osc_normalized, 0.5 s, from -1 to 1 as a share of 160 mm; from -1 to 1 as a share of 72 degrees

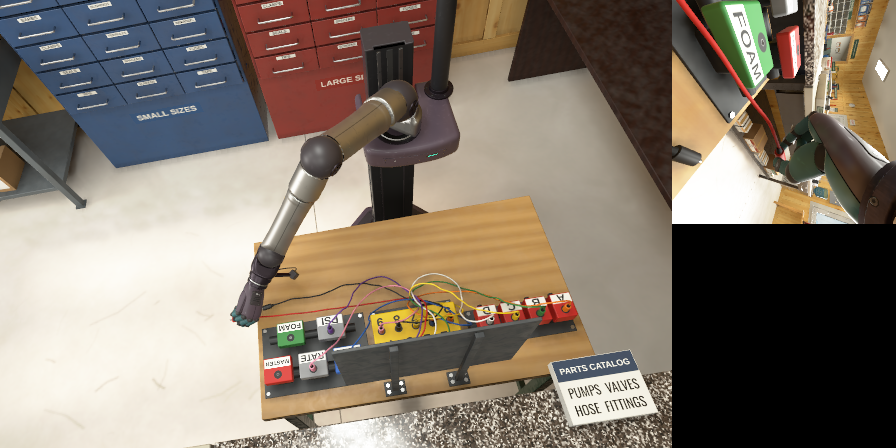R 498 -555 97, -1 -71 -70, 100 -1 0, 3, tips 15 34 124, 16 61 126, 7 44 66, -10 42 58, -21 41 53. Base. Camera 1012 -174 1408, -51 -4 -86, 12 99 -12

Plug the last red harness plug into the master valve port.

[0.313, 0.133, 0.255, 0.380, -0.092, -0.258, 1.00, 0.005, 0.029, -0.010, 0.005, -0.038, -0.008, 0.001, 0.006, -0.014, 0.001, 0.005, -0.008, -0.005, 0.010, -0.013, 0.000, 0.000, 0.000]
